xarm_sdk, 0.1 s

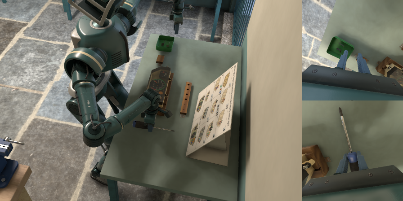R 365 -209 49, 0 0 -100, 19 -98 0, 26. L 273 442 155, 1 -1 -100, 45 -89 2, 29. Base. Camera 668 -1096 1256, -22 64 -74, 93 35 3
right.set_servo_cartesian([364.8, -209.3, 48.7, -179.8, -0.3, 11.1])
right.set_gripper_position(204)
left.set_servo_cartesian([273.1, 441.8, 155.3, 179.0, -0.3, 26.8])
left.set_gripper_position(226)
base.move(0.0, 0.0, 0.0)

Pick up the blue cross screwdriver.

right.set_servo_cartesian([363.4, -203.7, 91.7, -179.7, 1.9, 6.1])
right.set_gripper_position(147)
left.set_servo_cartesian([281.5, 411.3, 171.2, 175.2, 0.8, 24.3])
left.set_gripper_position(386)
base.move(0.0, -0.2, 0.0)
